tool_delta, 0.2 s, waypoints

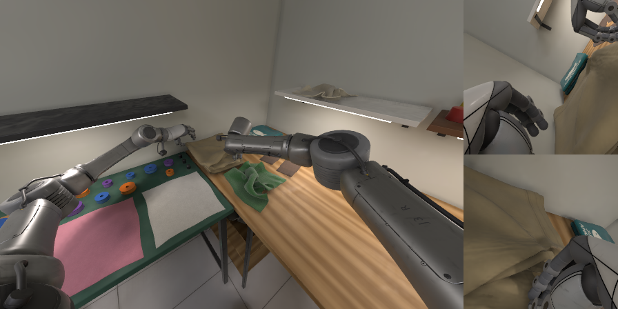R 20 448 659, 0 100 0, 3 0 100, 0, tips 17 43 134, 24 56 135, 6 58 135, -11 53 131. L -232 391 730, 12 77 63, -75 49 -45, 45, tips 13 -20 134, 25 -81 135, 7 -81 136, -11 -82 131. Base. Head 15 33. Camera 497, 0 55 84, 100 0 0

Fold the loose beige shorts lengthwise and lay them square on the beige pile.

R494504503500500500500t499501500i500501500m500501500r500500500 L500500501500500500499t500500500i500499500m500499500r500500500 B500500500
